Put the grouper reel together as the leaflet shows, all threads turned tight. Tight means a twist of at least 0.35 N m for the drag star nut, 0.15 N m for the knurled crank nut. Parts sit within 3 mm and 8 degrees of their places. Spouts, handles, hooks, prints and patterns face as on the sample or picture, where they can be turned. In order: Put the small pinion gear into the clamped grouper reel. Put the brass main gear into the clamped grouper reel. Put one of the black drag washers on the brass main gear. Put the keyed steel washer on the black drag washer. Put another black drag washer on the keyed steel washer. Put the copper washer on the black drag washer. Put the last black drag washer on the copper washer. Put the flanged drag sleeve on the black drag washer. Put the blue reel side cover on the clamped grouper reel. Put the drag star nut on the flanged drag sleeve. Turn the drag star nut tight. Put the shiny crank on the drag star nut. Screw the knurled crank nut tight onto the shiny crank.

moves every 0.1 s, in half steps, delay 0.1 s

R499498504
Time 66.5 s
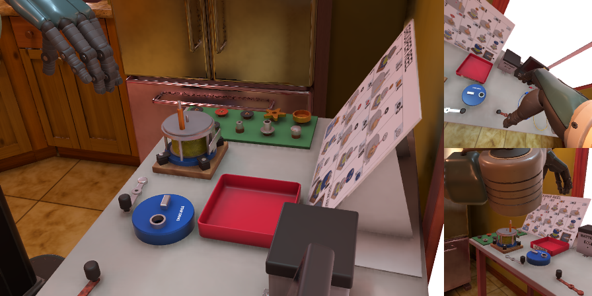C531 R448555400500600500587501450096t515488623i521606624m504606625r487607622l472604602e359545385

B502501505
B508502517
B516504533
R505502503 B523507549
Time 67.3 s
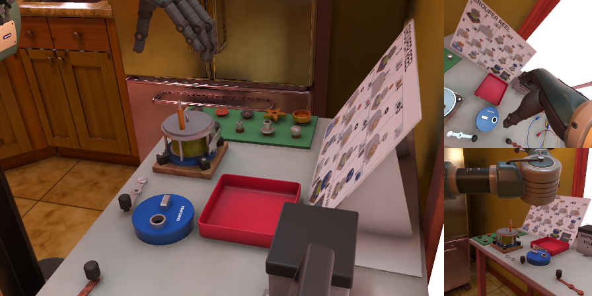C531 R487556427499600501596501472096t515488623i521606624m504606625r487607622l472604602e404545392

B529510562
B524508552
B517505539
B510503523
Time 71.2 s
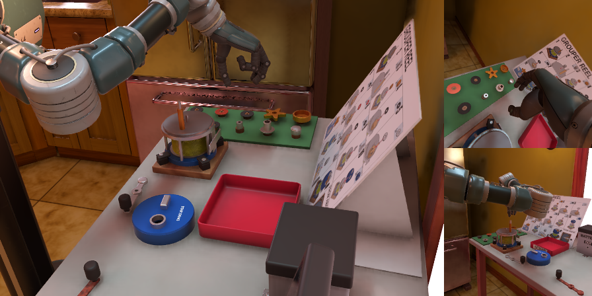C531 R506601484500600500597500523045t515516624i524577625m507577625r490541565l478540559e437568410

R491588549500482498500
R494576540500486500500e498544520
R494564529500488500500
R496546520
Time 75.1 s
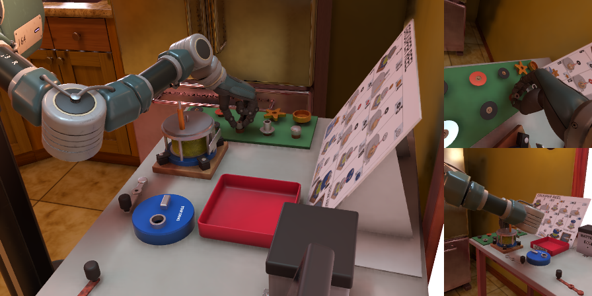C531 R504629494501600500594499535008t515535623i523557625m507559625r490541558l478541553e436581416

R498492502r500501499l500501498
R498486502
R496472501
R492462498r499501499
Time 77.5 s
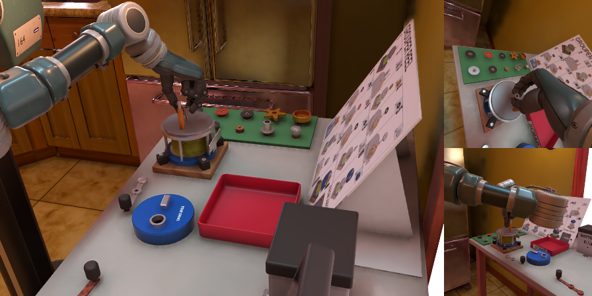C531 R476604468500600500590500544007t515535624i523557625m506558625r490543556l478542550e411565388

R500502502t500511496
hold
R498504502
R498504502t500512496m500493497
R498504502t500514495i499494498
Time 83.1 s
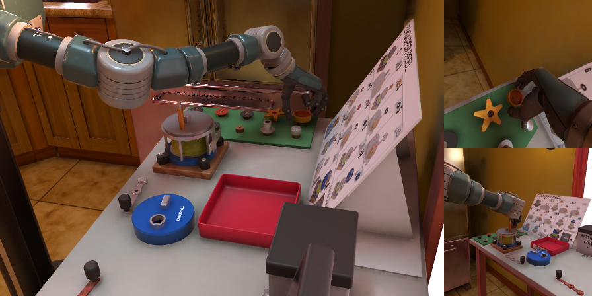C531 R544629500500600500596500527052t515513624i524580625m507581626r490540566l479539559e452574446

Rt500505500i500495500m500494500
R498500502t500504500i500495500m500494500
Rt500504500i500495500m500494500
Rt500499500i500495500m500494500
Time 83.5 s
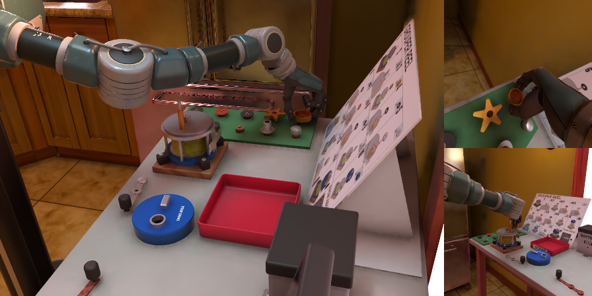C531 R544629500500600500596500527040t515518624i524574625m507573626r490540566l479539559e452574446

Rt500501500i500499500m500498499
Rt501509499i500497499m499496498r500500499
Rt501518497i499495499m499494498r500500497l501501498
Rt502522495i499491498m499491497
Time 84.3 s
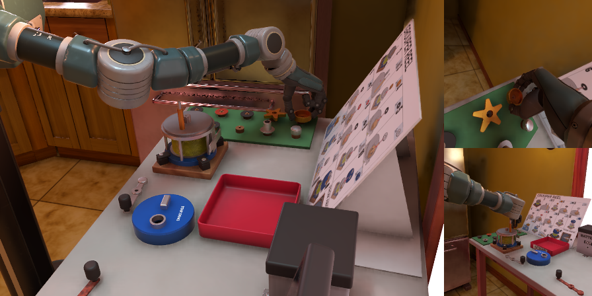C531 R544629500500600500596500527036t515520624i524571625m506571625r490540562l479539556e452574446

R498498502
R498492502r500501497l500501498
R498486502
R490474498
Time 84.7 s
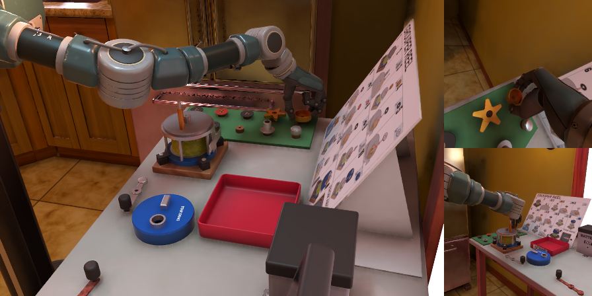C531 R544628500500600500596500527036t515519624i524571625m506570626r490540558l478540553e452574446

R481466494t501521495r500501498l500501498
R465458482500502500500
R449454473500506500500e482498439
R430448462500508500500r500501499l500501499
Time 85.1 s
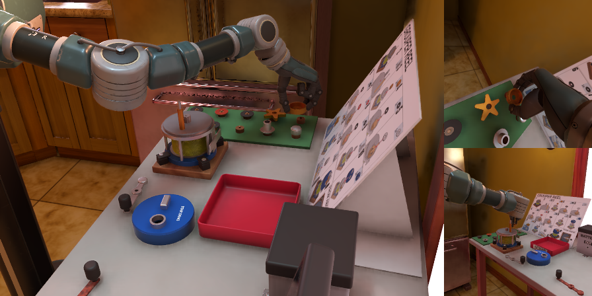C531 R537620496501600500597500525036t515520624i524571625m506570626r490541557l478541551e450572436

R419446458500508500500
R416446455500510502500
R414450455500510502500
R412452454500508502500
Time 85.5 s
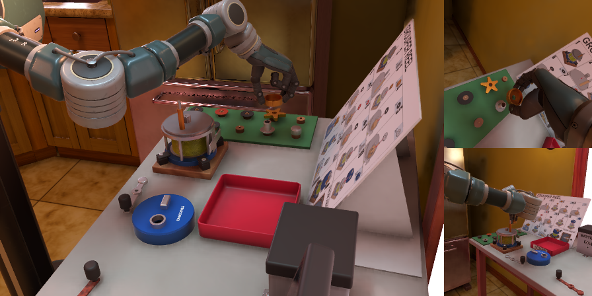C531 R520609487501600500598499518036t515520624i524571625m506570626r490542556l478542551e443570419

R412454454502508502500
R412454454502510502500
R410456454500510502500
R410458452500508502500
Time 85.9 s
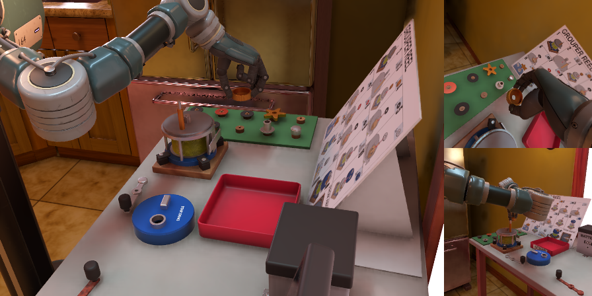C531 R502600476501600500599499512036t515520624i524571625m506570626r490542556l478542551e433566405

R410460452500508502500
R412464454500510502500
R417468458500508502500
R428476464500506502500
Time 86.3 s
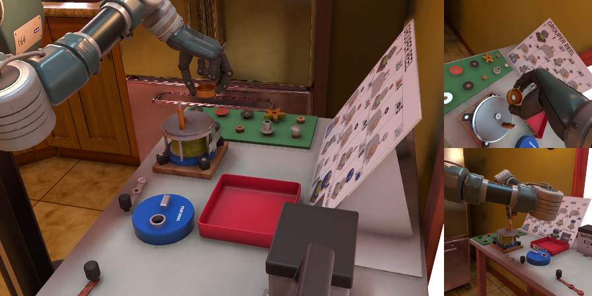C531 R483592466501600500600499505036t515520624i524571625m506570626r490542556l478542551e421562393

R441484469500506502500
R459496481
R474506488
R487508495
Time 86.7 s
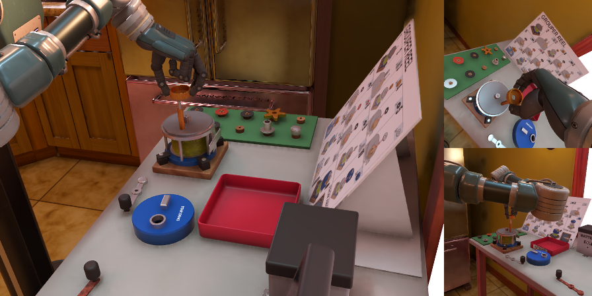C531 R474591461500600500600500503036t515520624i524571625m506570626r490542556l478542551e413560388

R494506499
R497504503
hold
hold
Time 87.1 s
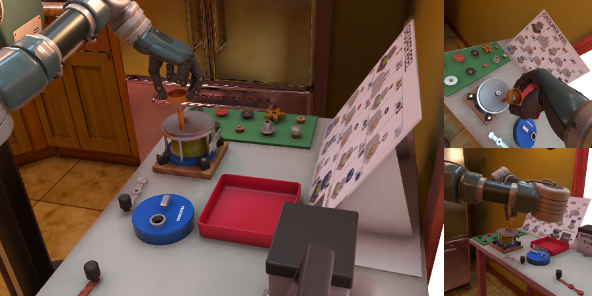C531 R474592461500600500600500503036t515520624i524571625m506570626r490542556l478542551e412561388

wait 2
R500500502
R500504502
R499508504
R499510504
R499510504
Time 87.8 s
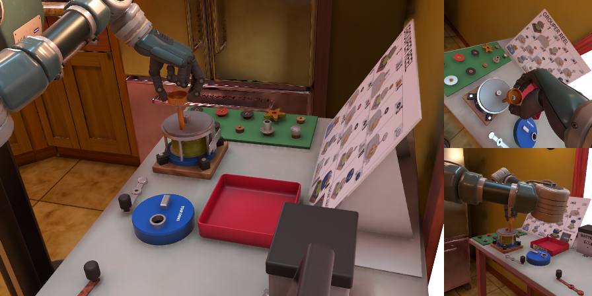C531 R474594461500600500600500503036t515520624i524571625m506570626r490542556l478542551e412561388

R500510502
R498510502
R498510502
R497510503
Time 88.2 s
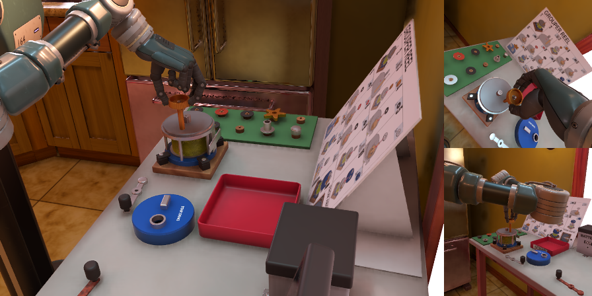C531 R474596461500600500600500503036t515520624i524571625m506570626r490542556l478542551e411562388

R497508503
R497504503
R498502502
R498504502
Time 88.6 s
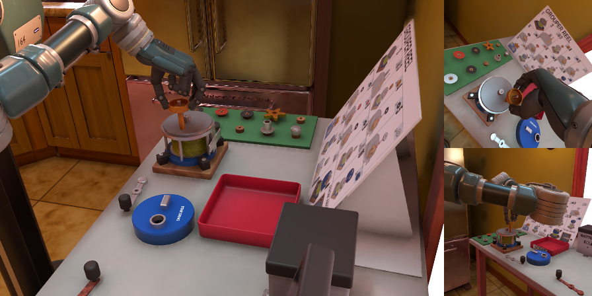C531 R474598461500600500600500503036t515520624i524571625m506570626r490542556l478542551e411563388

R497506503
R499506504
R499506504
R497508503
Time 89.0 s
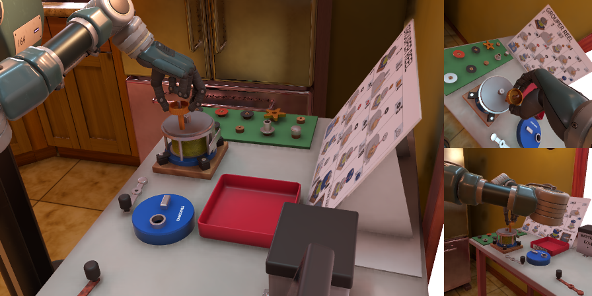C531 R474599461500600500600500503036t515520624i524571625m506570626r490542556l478542551e411563388

R498510502
R498510502
R497510503
R497510503
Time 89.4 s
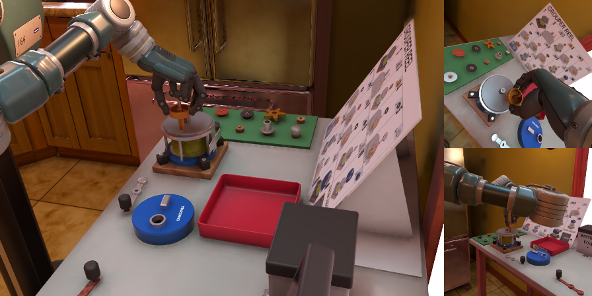C531 R474601461500600500600500503036t514520624i524571625m506570626r490542556l478542551e410564388

R499510504
R498510502
R498510502
R497510503
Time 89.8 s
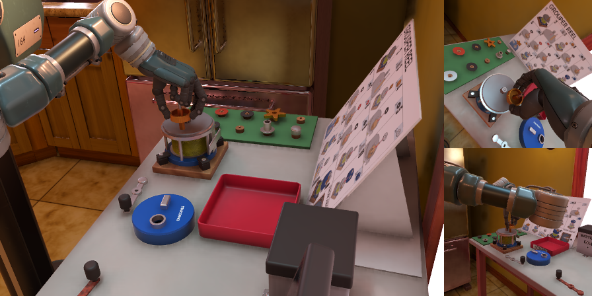C531 R474604461500600500600500503036t514520624i524571625m506570626r490542556l478542551e410565388

R499510504
R499508504
R498508502
R498510502
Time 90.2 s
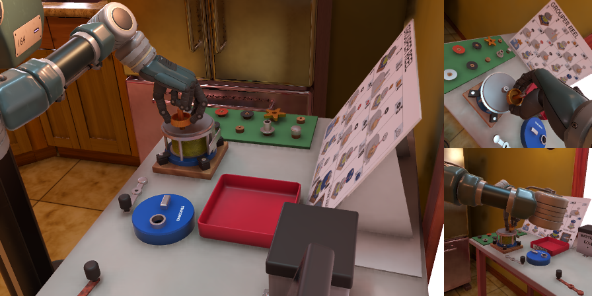C531 R474606461500600500600500503036t514520624i524571625m506570626r490542556l478542551e410566388

R497512503
R499510504
R497508503
R497506503
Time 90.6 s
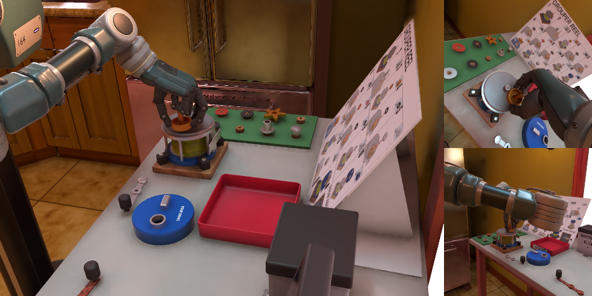C531 R474608461500600500600500503036t514520624i524571625m506570626r490542556l478542551e409567388

R498504502
R498504502
hold
hold
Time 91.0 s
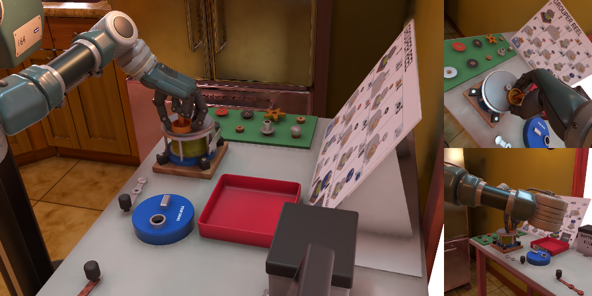C531 R474609461500600500600500503036t514520624i524571625m506571626r490542556l478542551e409567388

R499500504t501510499i499494499m500495499
R499498504t500499500i500499500m500499500
R497494503i500501500m500501500
R497488503t500499500i500502500m500502500
R499474506500498498500t500499500i500503500m500502500
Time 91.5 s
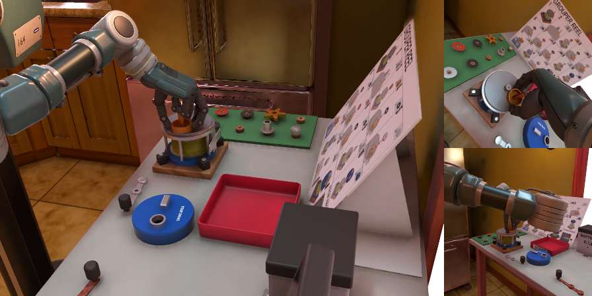C531 R474609461500600500600500503039t514517624i524572626m506572626r490542556l478542551e409567388

R500462508502496498500t500498500i500503500m500502500
R503456513504492501500t501496500i500505500m500506500r500500503l500499503
R506456518506488501500t501498500m500505499r500499504
R509458524508486500500r500497505l501498506
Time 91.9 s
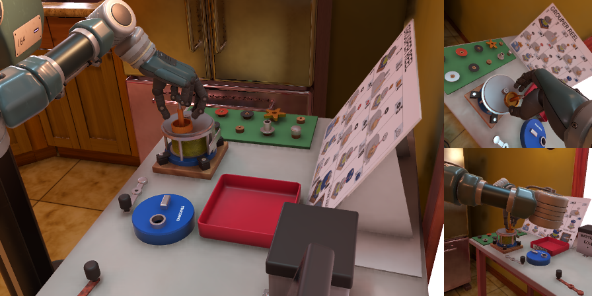C531 R475601463500600502600500507046t514515624i524577626m506576626r490542558l478541552e411564388

R509460526508488500500r500499506l501499503
R508462528506488501500
R510464531506490501500r500501503l500500502
R509470526504494501500r500500502
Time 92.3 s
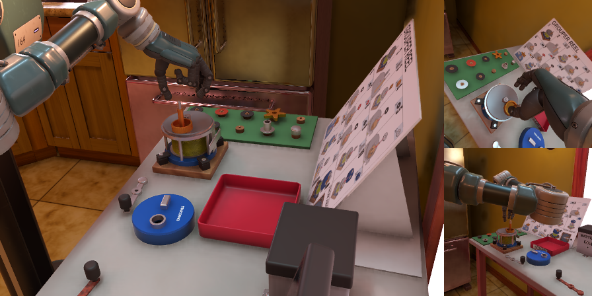C531 R477593468499600507599500516048t515515624i524578626m506578625r490540564l479540556e415562390

R504478517
R500486508r500500501l500500501
Rl500500501
hold
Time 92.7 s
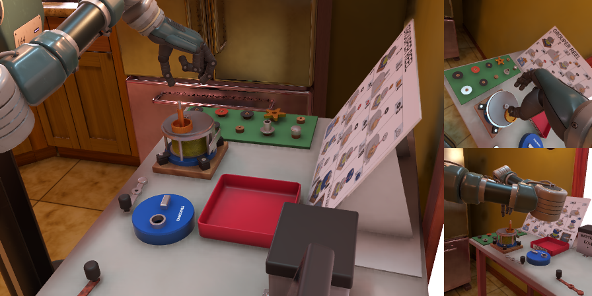C531 R478589471498600508598500518048t515515624i524578626m506578625r490540566l478540558e418561391

hold
Ri500502500
Rt500494501i498508501m499491497
Rt500484501i495518501m499474480l501499501
Rt500477499i494523499m500467461
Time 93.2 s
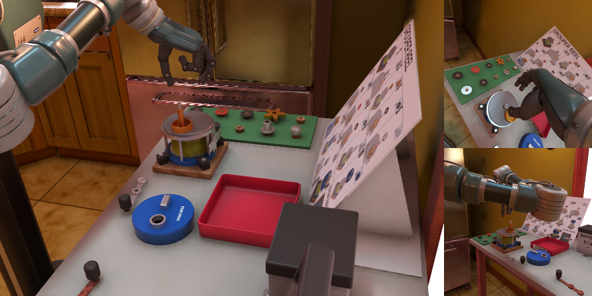C531 R478589471498600509598500518054t515508625i522587627m505567620r490540566l478540559e418561391

Rt501479498i494518497m501477456
Ri496510497m501491470
Rm501499488
Rm500500496
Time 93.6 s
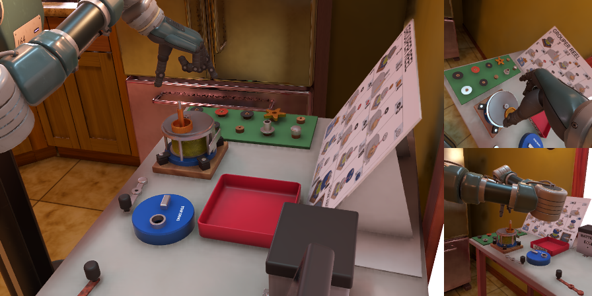C531 R478589471498600509598500518071t515488623i516606624m506544576r490540566l479539560e418561391

hold
R499496504t499510501i499495501
R499492504t499516502i499489502
R502492511t500515499i500489501
R506502522t500511493i500488497
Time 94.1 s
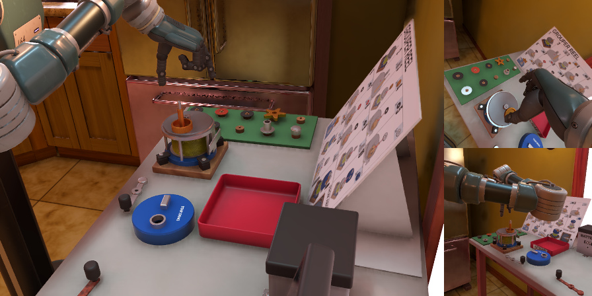C531 R478588472498600509598500518053t515502624i515596625m506544574r490540566l479539560e419561392

R509520533t500511487i500489491
R512538539t501511484i500487484
R513548542t501508490i501489486
R513550542t501506494i501496493
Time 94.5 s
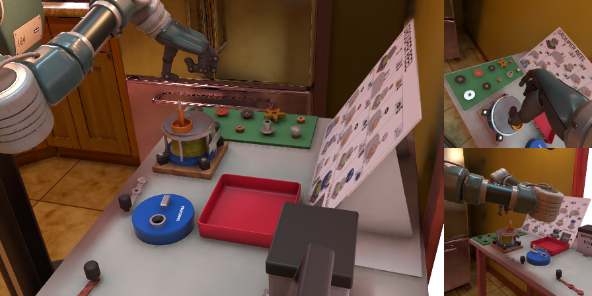C531 R481595479498600508598500518031t516515609i515579611m506544574r490540566l479539560e424565397

R512552541i501497497
R510554539
R510554537t500504498i501494497m500500497r500500498l500500498
R511554535t500500499i500499499m500499500r499500500l500501500
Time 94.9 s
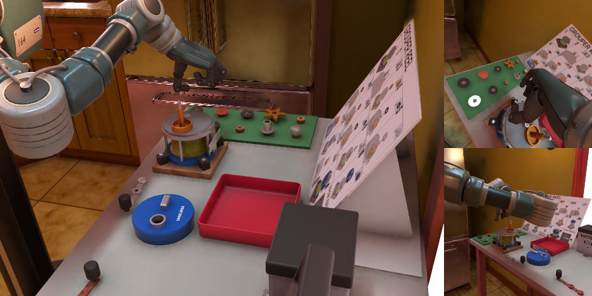C531 R484606487498600508598500518025t516519607i517575607m506544574r490540565l479539559e429572403

R513554535500498498500r500500501l500500501
R511556535l500500501
R511556535i500501501
R509556533
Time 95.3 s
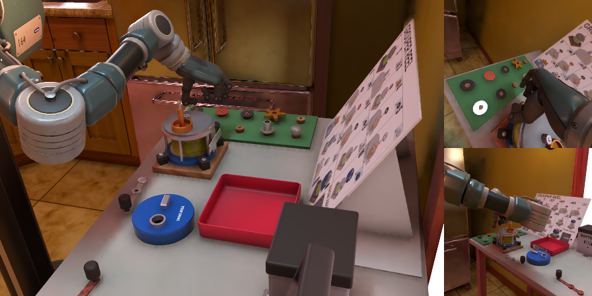C531 R487618494499600509598500519025t517518606i516575607m506543574r490540566l479539560e432578409

R510556531
R507556526
R504550519
R502538511
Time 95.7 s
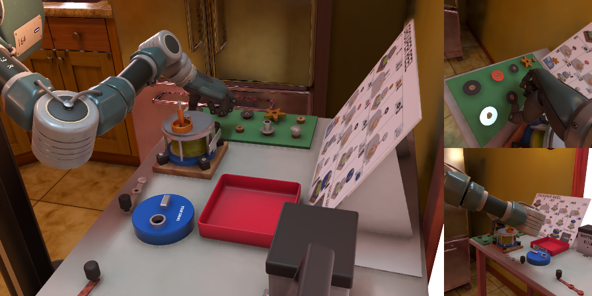C531 R489630499498600509598500519026t517518606i516576608m506543574r490540566l479539560e433584414

R499526504
R498514502
R500506502
hold
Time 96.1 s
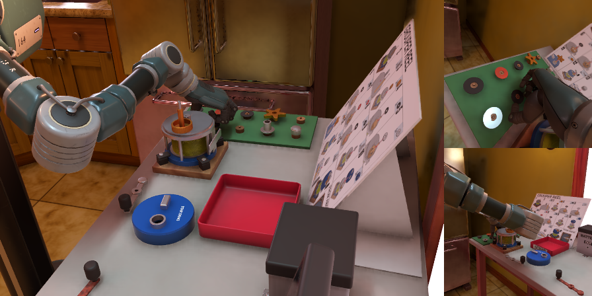C531 R489634499499600509598500519026t517518606i516576608m506543574r490540566l479539560e432586414

hold
hold
R498498502
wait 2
Rt500504500i500495500
R498498500
Ri500495500
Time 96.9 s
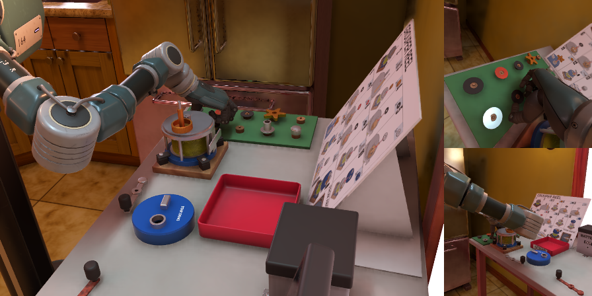C531 R489634499499600509598500519021t516521606i517572608m506543574r490540566l479539560e432586414

Ri501495500
Rt501501500i501495500
Rt501501500i501495500
Rt500504500i500495500
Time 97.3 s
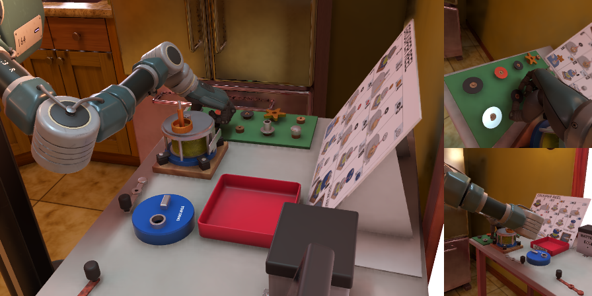C531 R489634499499600509598500519017t517523606i518567608m506543574r490540566l479539560e432586414

Rt500501500i500498499r500500499
Rt500504499i501496498m500500497r500500497l500500498
Rt500503500i500495500m500501500r499500500l501500500
Rt500504501i500496501r500500501
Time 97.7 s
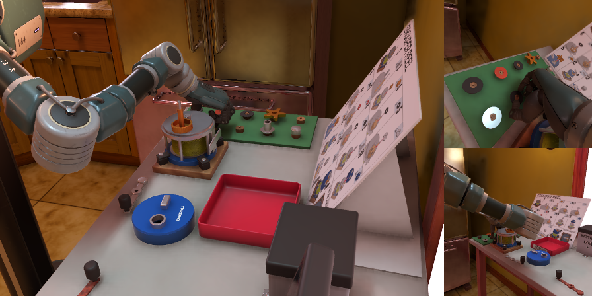C531 R489634499499600509598500519010t517527606i518562607m506543573r490540565l479539559e432586414

Rt500504501i500496501l500500501
Rt501504500i501495500
Rt501504500i501495500
Rt500504500i500495500
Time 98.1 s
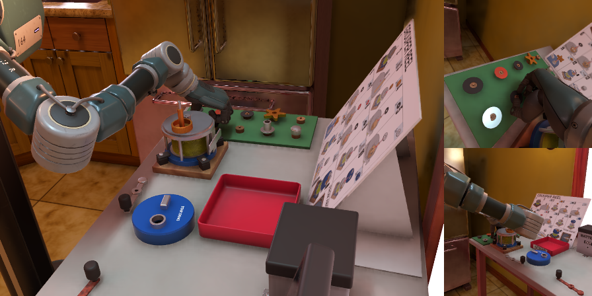C531 R489634499499600509598500519004t518531606i519557608m506544574r490540566l479539560e432586414

Rt500504500i500495500
Rt500504500
Rt500504500i501497500
Rt500504500i500499500
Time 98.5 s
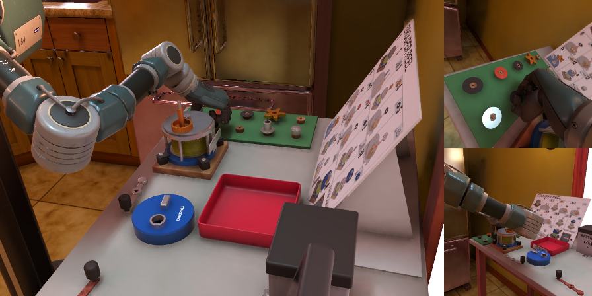C531 R489634499499600509598500519000t518536607i519553608m506544574r490540566l479539560e432586414

hold
Rt500499500
Rt500501498i500497498m500500499r500500499l500500499
Rt501504497i501495497m500500497r500500497l501500497
Rt500502498i500498498m500500498r500500498l501500498
Rt500494501i499508500
R496498501t498486500i497519500m500500502r500500502l500500502
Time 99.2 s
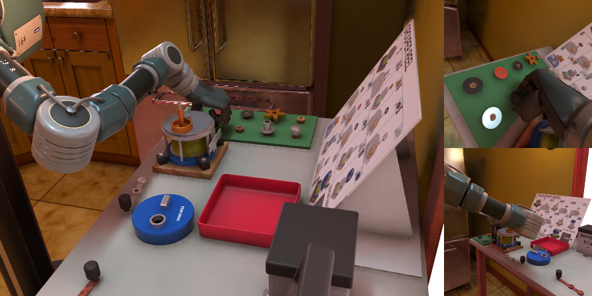C531 R489634499499600509598500519000t518537606i519553607m506544572r491540564l479539557e432586414

Rt498484500i497522500
Rt499485501
Rt500492501
hold
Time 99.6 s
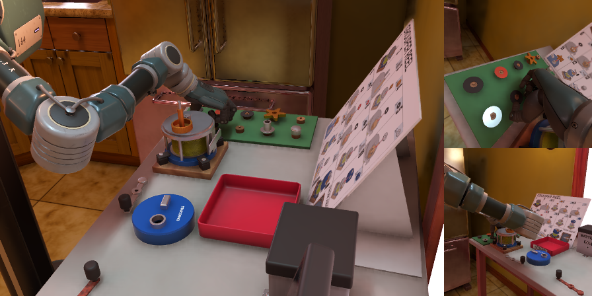C531 R489634499499600509598500519025t516519607i516575607m506544574r491540566l479539559e432586414

hold
Rt500500499
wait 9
R497502503
R495502503
R495504503
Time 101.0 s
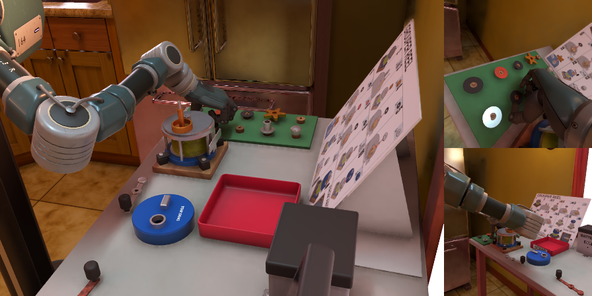C531 R489634499499600509598500519026t516518606i516575607m506544574r491540566l479539559e432586414

R496502501
R496502501
hold
hold
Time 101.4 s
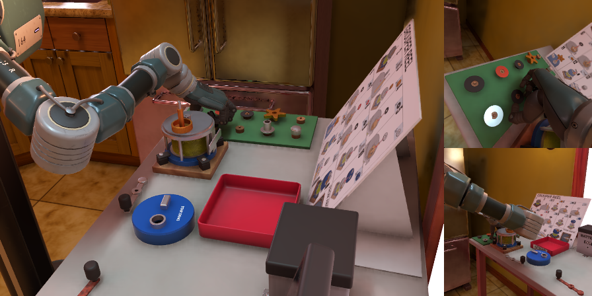C531 R488634499499600509598500519026t516518606i516575607m506544574r491540566l479539559e431586414

hold
Rt500504500i500495500
hold
Ri501495500
Rt501502500i501495500
Ri501495500
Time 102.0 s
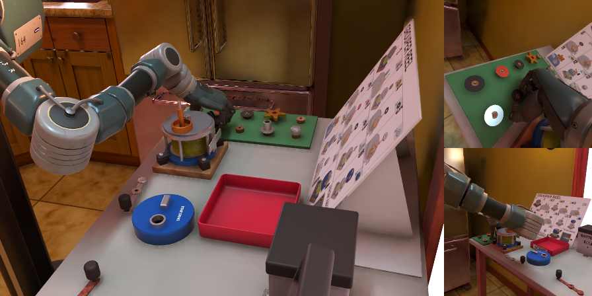C531 R488634499499600509598500519020t516522606i517570607m506544574r491540566l479539559e431586414

Rt500501500i500495500
Rt499500500i500499500
Rt500503499i500498499m500500499r500500498l500500499
Rm500500497r500500497l500500497
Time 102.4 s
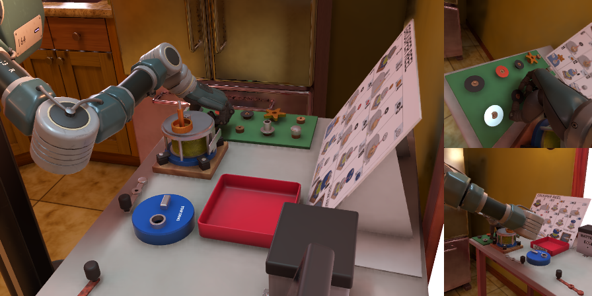C531 R488634499499600509598500519018t516522606i517567608m506544574r491540566l479539559e431586414

Rt501505499i501496499
Rm500500497r499500497
Rt500503499m500500497r499500497l501501498
Rm500500497l501501498
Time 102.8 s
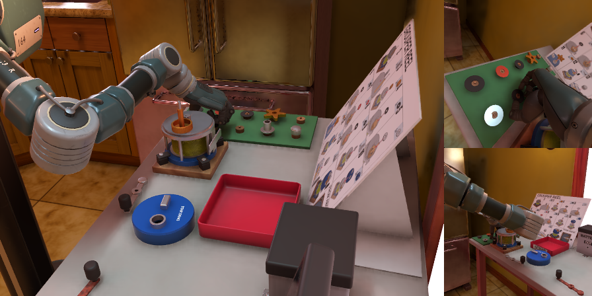C531 R488634499499600509598500519017t517524607i518568608m506544570r490540562l479539556e431586414

R500498502m500500497r500500497l501501498
R500492502
R498480502m500500497r500501498l500501498
R496466499
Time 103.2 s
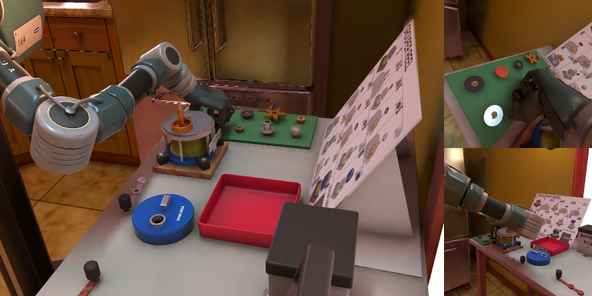C531 R488633499499600509598500519017t517524607i518568608m506544567r490540559l479540554e432585414

R494452490
R492438480
R486430468e490470471
R482430459
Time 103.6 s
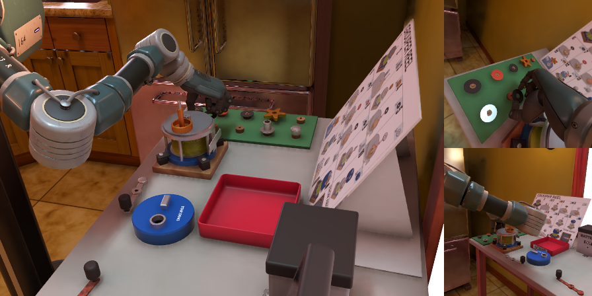C531 R487622496499600509598499519017t517524607i518568608m506544565r490541558l478541553e431580409

R478434450
R477436446
R476440442500498502500
R476444440
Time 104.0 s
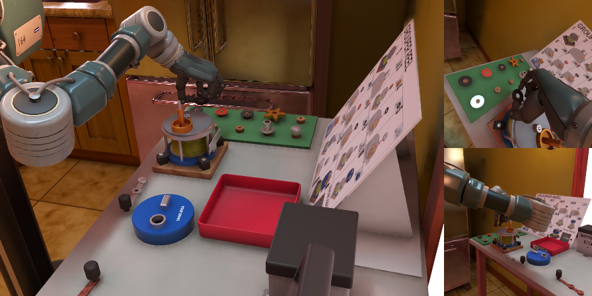C531 R483609485499600509598499519017t517524607i518568608m506544565r490541558l478541553e425572399

R475448437
R473452435
R475460435
R476470442
